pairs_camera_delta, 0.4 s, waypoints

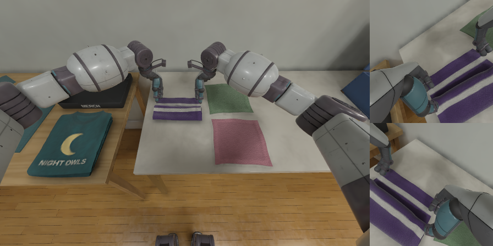R 83 -140 773, -4 89 46, -7 -46 89, 40, tips 21 28 153, 30 88 155, 6 88 155. L -152 -148 776, 3 88 47, -7 47 -88, 40, tips 21 -28 153, 30 -88 155, 6 -88 155. Base. Head 0 54. Camera 624, 0 -58 -81

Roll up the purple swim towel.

R: position x=-2 y=+4 z=-4 rotation rx=+5.8 ry=+0.0 rz=+0.0 grip=+4 thumb thumb_x=+0 thumb_y=-2 thumb_z=+0 index index_x=+0 index_y=+2 index_z=+0 middle middle_x=+0 middle_y=+1 middle_z=+0 | L: position x=+2 y=+4 z=-5 rotation rx=+5.9 ry=+0.1 rz=-0.1 grip=+3 thumb thumb_x=+0 thumb_y=+2 thumb_z=+0 index index_x=+0 index_y=-2 index_z=+0 middle middle_x=+0 middle_y=-1 middle_z=+0 | base forward=+0 left=+0 turn_left=+0.0 | head pan=+0.0 tilt=+0.1
